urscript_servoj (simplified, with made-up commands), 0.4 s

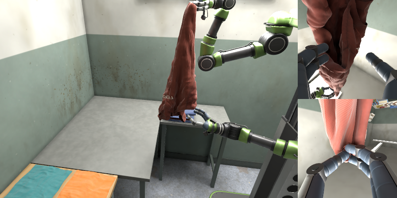R joints 2 63 133 17 -107 -96, 564 -93 1761, 58 80 -14, -81 57 -12, 0, tips 0 -4 144, 12 5 147, -12 7 146. L joints -32 -21 107 -111 -41 28, 505 29 1207, 80 -55 24, 56 83 0, 69, tips 0 44 145, 12 -43 147, -12 -43 146. Torso joints 837. Base. Camera 638 955 1760, 12 -88 -46, -99 -14 2
right: servoj([0.0362, 1.1047, 2.3199, 0.3006, -1.8684, -1.6704])
right: rq_move(255)
right: set_thumb([0.000, -0.004, 0.144])
right: set_index([0.012, 0.005, 0.147])
right: set_middle([-0.012, 0.007, 0.146])
left: servoj([-0.5631, -0.3634, 1.8642, -1.9403, -0.7219, 0.4852])
left: rq_move(115)
left: set_thumb([0.000, 0.044, 0.145])
left: set_index([0.012, -0.043, 0.147])
left: set_middle([-0.012, -0.043, 0.146])
set_torso([0.837])
set_base([0.000, 0.000, 0.0000])

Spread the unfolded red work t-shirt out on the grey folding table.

right: servoj([0.0370, 1.1048, 2.3207, 0.3026, -1.8676, -1.6694])
right: set_thumb([0.000, 0.024, 0.125])
right: set_index([0.012, -0.020, 0.132])
right: set_middle([-0.012, -0.017, 0.133])
left: servoj([-0.5675, -0.2787, 1.8408, -1.8709, -0.7052, 0.3937])
left: set_index([0.012, -0.043, 0.146])
set_base([0.000, 0.000, 0.0002])
